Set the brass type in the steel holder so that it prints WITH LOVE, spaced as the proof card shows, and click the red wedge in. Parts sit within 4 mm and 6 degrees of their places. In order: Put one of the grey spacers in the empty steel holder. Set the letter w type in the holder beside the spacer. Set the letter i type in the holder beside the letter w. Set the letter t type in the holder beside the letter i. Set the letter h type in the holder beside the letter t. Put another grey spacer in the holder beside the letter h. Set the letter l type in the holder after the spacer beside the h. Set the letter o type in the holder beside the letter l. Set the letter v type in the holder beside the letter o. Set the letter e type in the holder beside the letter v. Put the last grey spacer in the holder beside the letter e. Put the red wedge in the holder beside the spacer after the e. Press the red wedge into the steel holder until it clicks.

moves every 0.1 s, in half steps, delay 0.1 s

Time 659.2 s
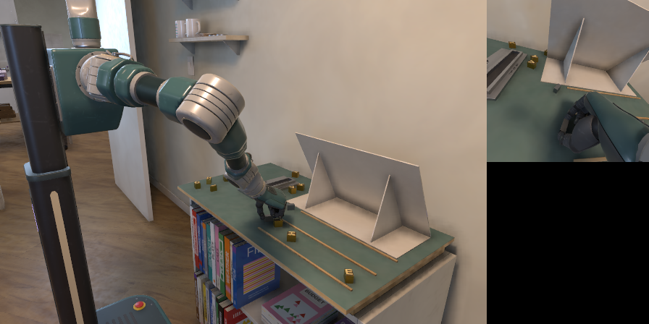C519 R520624480493595531597500523012t515527625i515565626m506544574r490541566l478539560e486525397

Rt501508498i501491497m500500498r500500497l501501498
Rt501511497i502487496m500500497
R498496500m500500497r500500497l501500497
R498482502t501513497i502488497m500500497r500500497l501500497
R499466506500502500500m500500497r500500497
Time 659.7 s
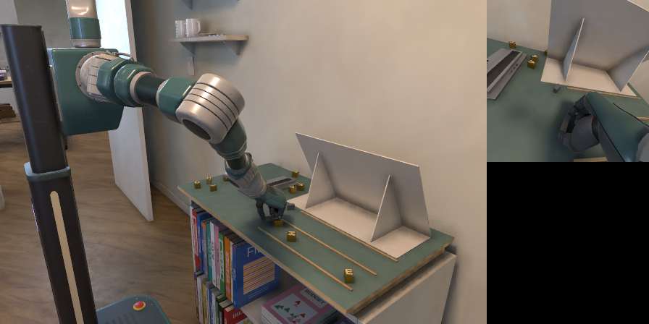C519 R520623480493595530597500523011t515528625i516563625m506544571r490541563l479539557e486525397

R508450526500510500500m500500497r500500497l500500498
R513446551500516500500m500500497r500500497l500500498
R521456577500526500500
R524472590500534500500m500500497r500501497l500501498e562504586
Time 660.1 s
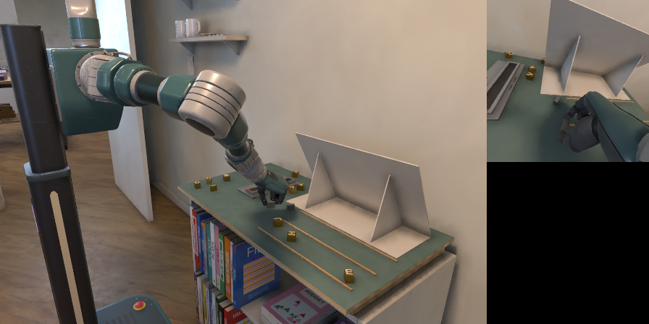C519 R523613487495595531599500514011t515528625i516563626m506544567r490540559l479540554e487523398

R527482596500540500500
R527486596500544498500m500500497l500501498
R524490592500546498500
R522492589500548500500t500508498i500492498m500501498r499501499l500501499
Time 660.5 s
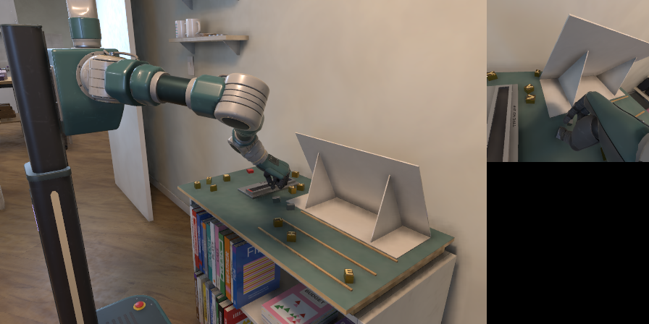C519 R530610508505595531599500484000t516537623i517554623m507544564r490541557l478541552e500526419

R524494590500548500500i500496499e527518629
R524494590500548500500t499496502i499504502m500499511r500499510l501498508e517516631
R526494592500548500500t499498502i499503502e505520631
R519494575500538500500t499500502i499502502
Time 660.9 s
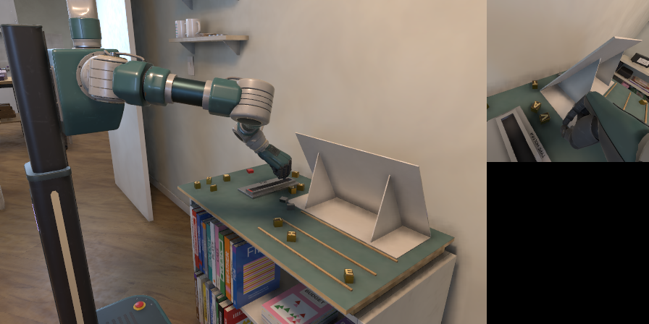C519 R536609527515595527587500450000t515538623i517554624m507543569r490540562l479540556e506530446

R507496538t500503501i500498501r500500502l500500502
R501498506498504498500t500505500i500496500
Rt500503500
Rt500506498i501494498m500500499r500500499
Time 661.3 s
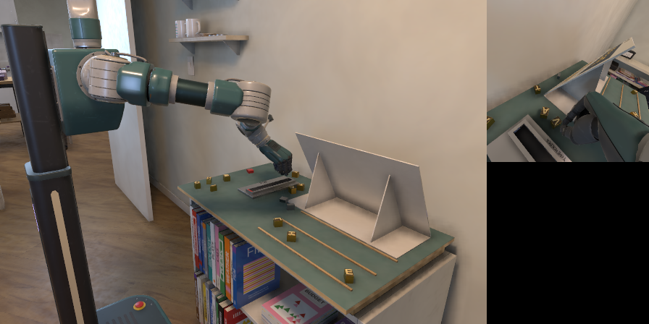C519 R538609534519595525580499440000t515540625i516553626m507543574r490540566l479539559e505532460

Rt501510496i502490496m500500497r500500497l500500498
R499498496t501510496r500500498
R497498481t501500499i500501499m500500499
R499500463t500484501i498516501m500500502r500500501l500500501
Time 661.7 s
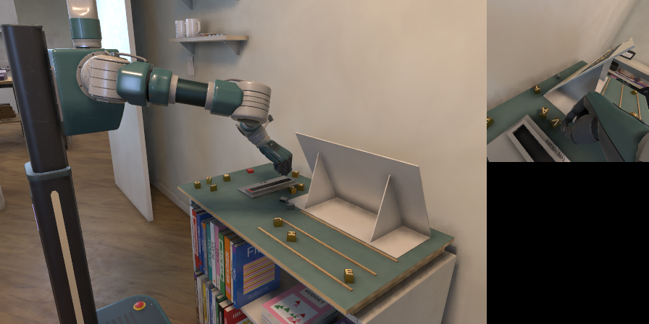C519 R538609533519595525580499440000t515541624i517552625m507543571r490540564l479539558e505532460

R499502437502500498500t500476501i498524501m500500503r500500502l500500502
R499502416t500479500
R498502408504500499500e497486416
R499502418t500497499i500503499e494486424
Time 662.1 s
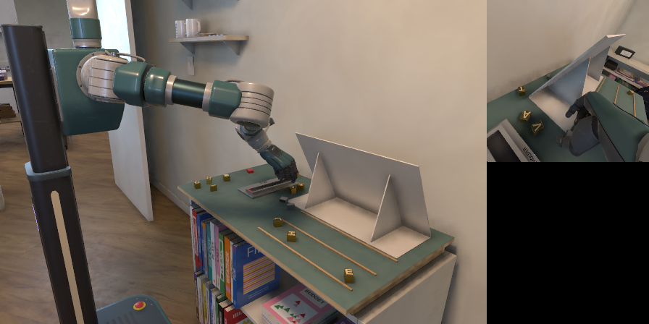C519 R538609519520594526580500440025t515519624i515574626m507543574r490540566l478539559e506532448

R499500441502500498500
R497500461
R497500483t500500501
hold
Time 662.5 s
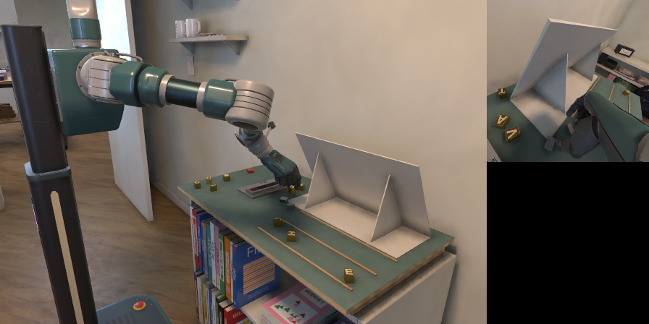C519 R538609507521594528580500440027t515518624i515576625m507543574r490540566l478539560e504530435

hold
R498498500
hold
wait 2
R487498496503500496500
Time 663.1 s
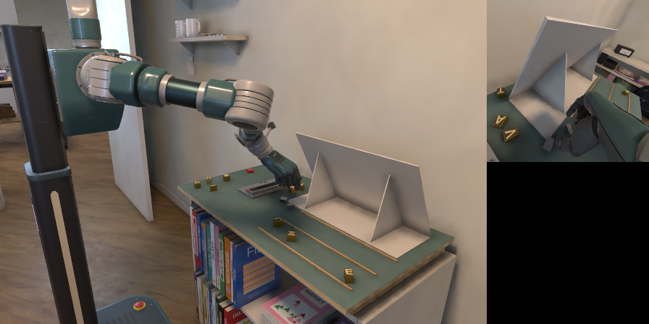C519 R538609507521594527580500440027t515518625i515576625m507543574r490540566l478539560e504530434

R475496489510502492500
R460496483519502485500
R451498479526502480500
R449504478528502479500e476534451
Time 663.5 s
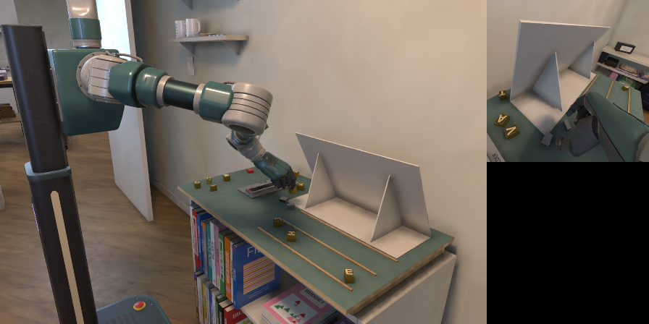C519 R533609505528589536579500439027t515518625i515576625m507543574r490540566l478539560e503531430

R456510486528502479500e475544459
R476516498521502484500e482540478
R497518508512500488500e491530496
R503512509e496516501
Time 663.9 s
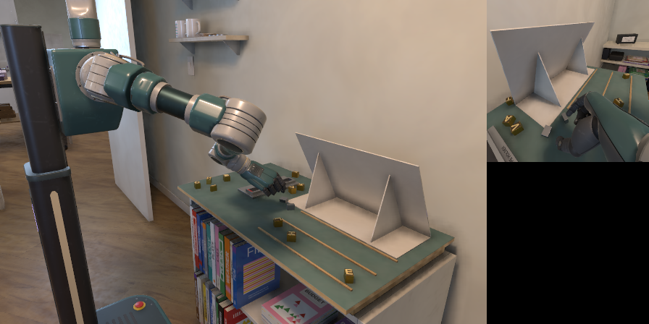C519 R527611503540577550578500438027t515518625i515576625m507543574r490540566l478539560e498539422

R499504504502500498500
R498498500
hold
hold
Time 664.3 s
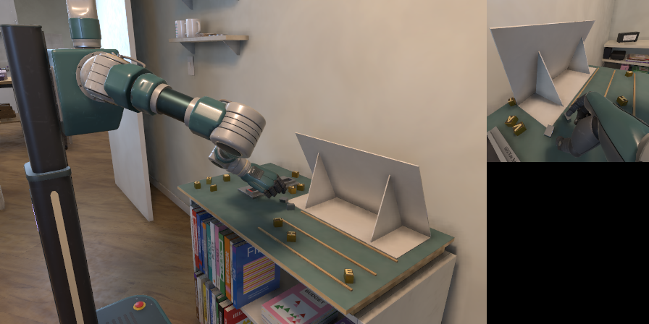C519 R527612504541575552578500438027t515518625i515576625m507543574r490540566l478539560e498541422

hold
R501506506
R506516513e497518508
R512528523e492536513
R517538528e489548518
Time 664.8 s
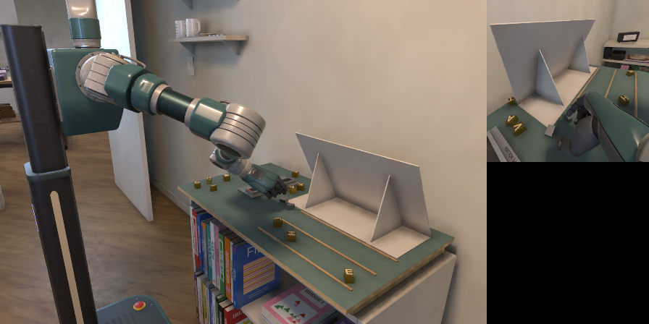C519 R528613505541575552578500438027t515518625i515576625m507543574r490540566l478539560e497543423

R521542530e486554522
R519540528e484552521
R514532523500502500500e485540518
R510520514e490526512
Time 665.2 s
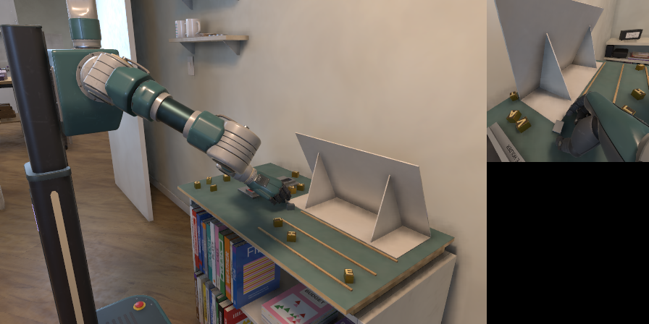C519 R533622511541575551578500438027t515518625i515576625m507543574r490540566l478539560e495553428

R503508507e495512505
R500502502
hold
hold
hold
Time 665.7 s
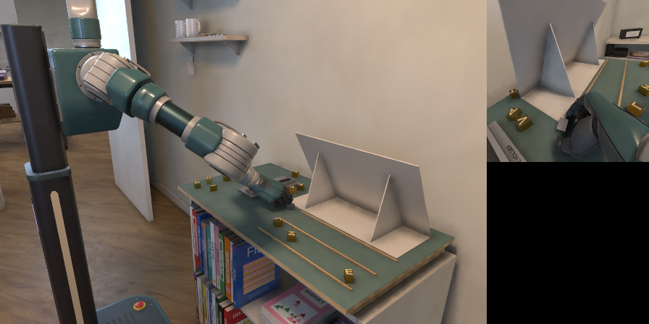C519 R534625513541576551578500437027t515518625i515576625m507543574r490540566l478539560e493557430

R498500500
R500502500e494510499
Re494510499
R500500502500502500500
hold
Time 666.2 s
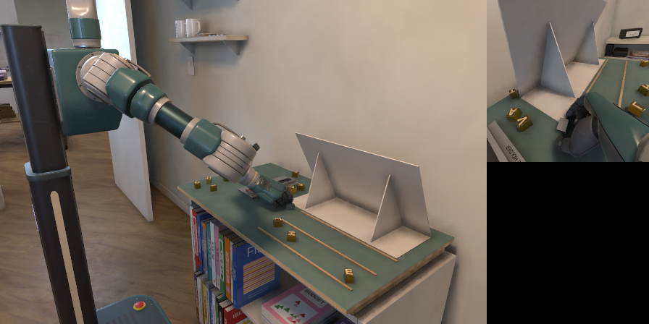C519 R534626513541575551578500437027t515518625i515576625m507543574r490540566l478539560e493558429

hold
R498500500t500504500i500498501
Rt500506499i500496500
Rt500506500i500495500
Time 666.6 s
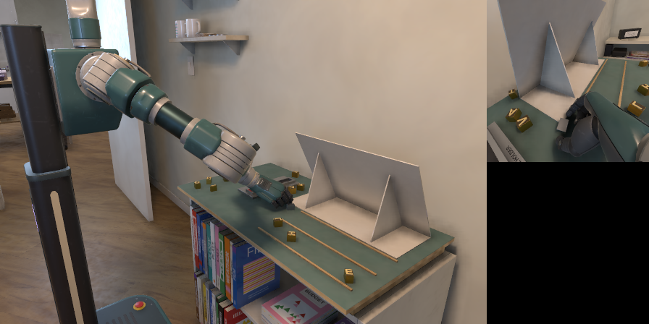C519 R534626513542576551577500436025t515520625i515575626m507543574r490540566l478539560e493558430

Rt500505500i500494500
Ri500495500
Rt500504500i500495500
Rt500505500i500494500
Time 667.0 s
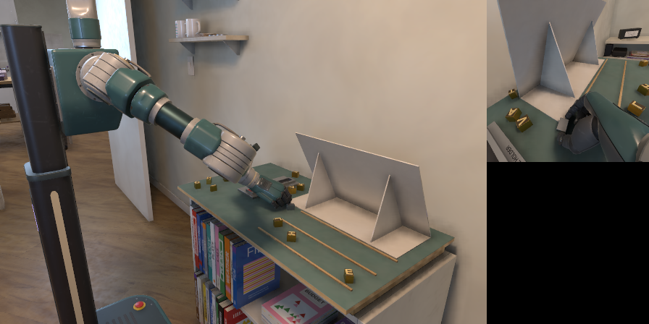C519 R534626513541576551577500437016t516525625i515569625m507543574r490540566l478539560e493558430

R498498500t499505500i500495500
Rt499502500i500494500
Rt500504499i501496499
Rt500509497i501492497m500500497r500500497l501500498
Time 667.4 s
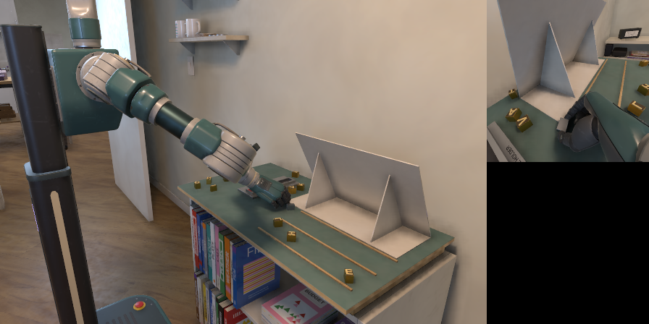C519 R534626513541576551577500437012t516527625i515565626m507543574r490540566l478539560e493558430

Rt500506498i501496498
R498496502m500500497r500500497l501500497
R498486502m500500497r500500497e495504493
R498470500i500495499m500500497l500500498e490508486
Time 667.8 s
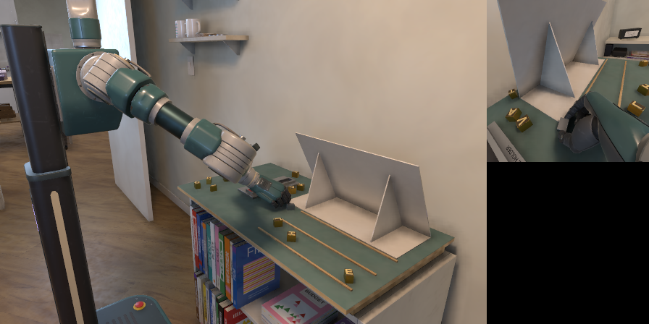C519 R534625514541576551577500437011t515528624i516565625m507543571r490540563l479539557e493558430

R496450499e490504478
R498430502m500501498r500501498l500501498e496494479
R498416502500500498500e505480483
R498412500e511470486
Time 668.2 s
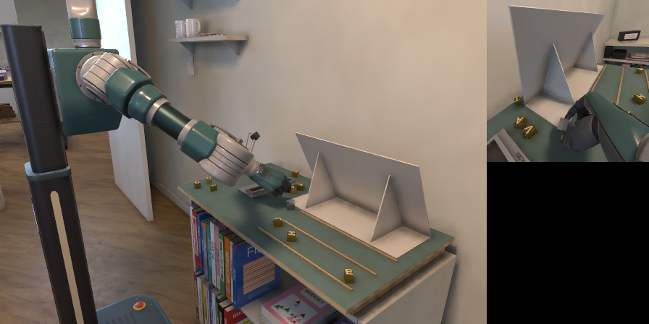C519 R534614513541576551577500437011t515528624i515565625m507544568r490541560l479540555e491559426

R498416502t501505499i501494499e512470488
R498424502t501506498i501493498m500500499r499501499e512472492
R496442501t501504499i501495499
R498460500
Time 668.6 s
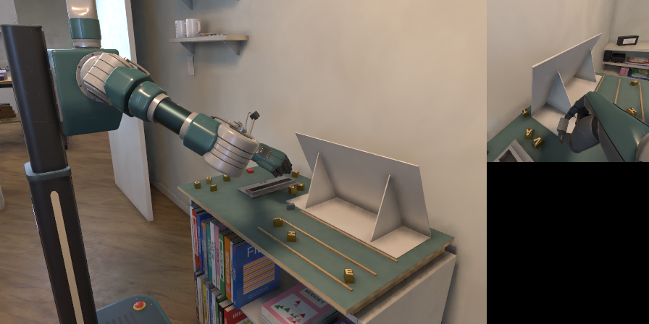C519 R534597513542575551577500437011t516528624i515565625m507545567r490541559l479540554e493553424

R498482500t500505499
R498494502
hold
hold
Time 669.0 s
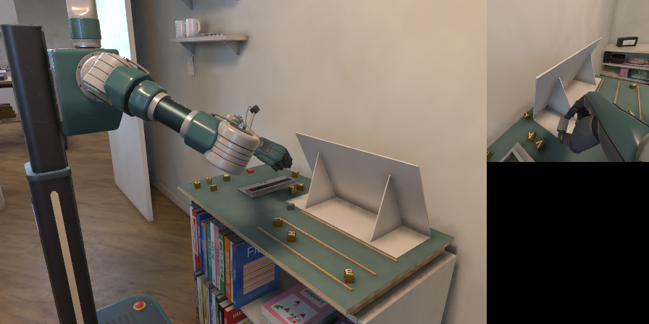C519 R534593513542575551577500437012t515528624i515565625m507544567r490542559l479540554e494551423

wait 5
B501503500
B504511500
B509522500
B514534501
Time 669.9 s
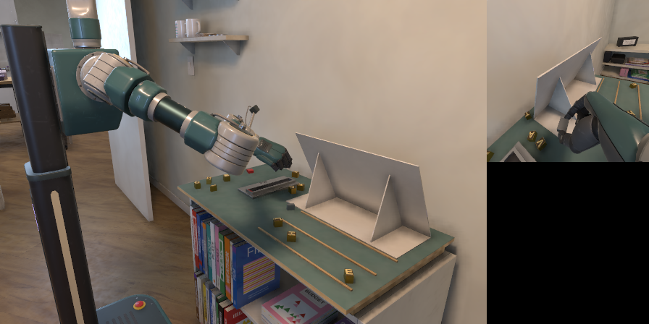C519 R534593515542575551577500437012t515528624i515565625m507544567r490542559l479540554e494551425

B517545502
B520553502
B522558502
B523560502
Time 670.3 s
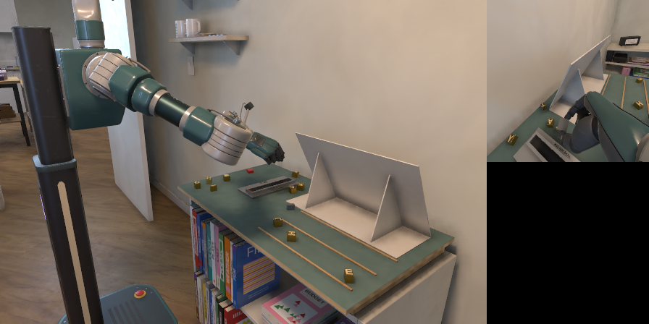C519 R529593535541575551578500437012t515528624i515565625m507544567r490542559l479540554e489551444

B523559502
B522557501
Rt501505500r500500501 B520552501
B517545501
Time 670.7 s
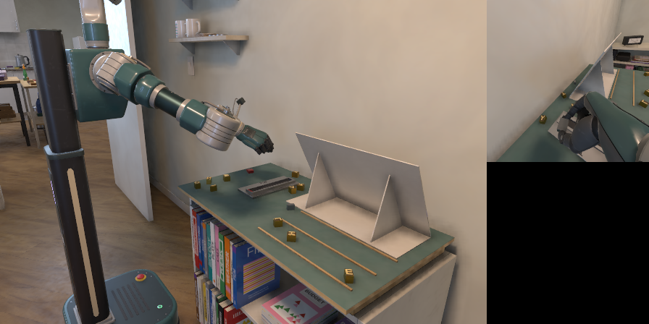C519 R522593562541575551578500437012t515528624i515565625m507544567r490542559l479540554e483551471

B514536501
B510525501
B505513501
hold
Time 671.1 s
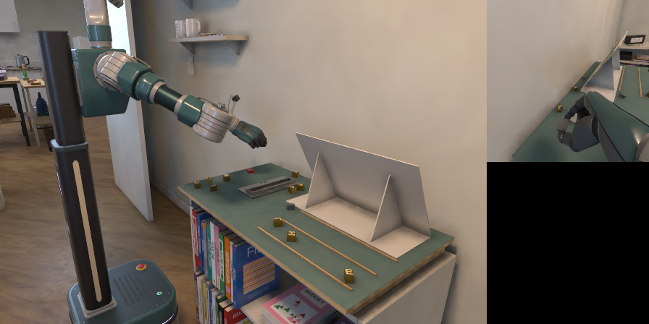C519 R518593579541575551578500437012t516528625i515565625m507544567r490541560l479540554e479551488

hold
hold
hold
hold
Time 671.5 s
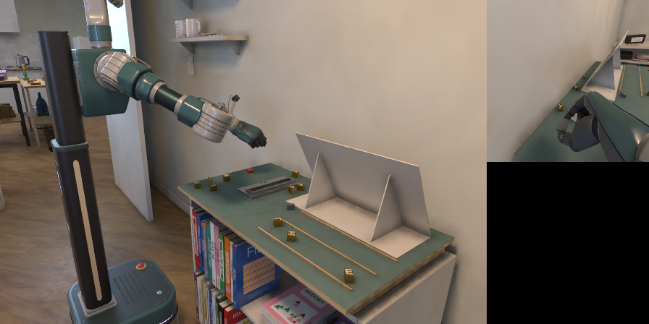C519 R518593579541575551578500438012t516528625i515565625m507544567r490542560l479540554e478551489

hold
hold
hold
R503500496496492501500
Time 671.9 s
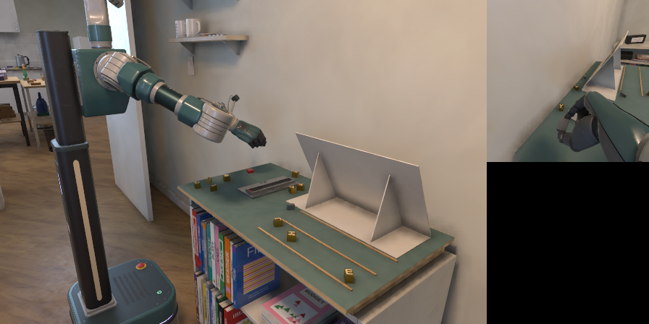C519 R518593580541575551578500438012t516528625i515565625m507544567r490542560l479540554e479551489

R510504492491482504500
R520506483486468509500
R524506480479458512500t501506498i500494498
R526506481473450511500r500500499
